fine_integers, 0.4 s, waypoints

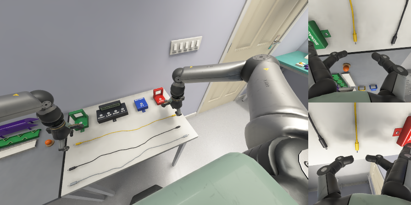R 531 -361 860, 10 -13 -99, 99 1 10, 26, tips 0 -23 129, 23 102 130, 0 21 131, -23 96 135. L 559 292 875, -1 16 -99, -98 18 4, 58, tips 0 39 136, 23 -103 129, 0 -37 137, -23 -103 129. Base. Camera 129 -32 1479, 63 -27 -73, -39 -92 0
53094,-36057,86009,21058,21025,-300,2633,0,-2287,12941,2303,10160,13016,0,2116,13070,-2303,9568,13508,55856,29164,87515,-19478,23381,2037,5789,0,3866,13581,2303,-10269,12889,0,-3692,13747,-2303,-10270,12887,0,0,0

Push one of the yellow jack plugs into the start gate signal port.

53094,-36050,86017,21054,21030,-289,2673,0,-2258,12932,2303,10282,12934,0,2110,13036,-2303,9966,13147,55554,28437,86141,-19960,23019,1939,5974,0,3967,13681,2303,-10241,12927,0,-3792,13847,-2303,-10241,12927,-1,-7,-2
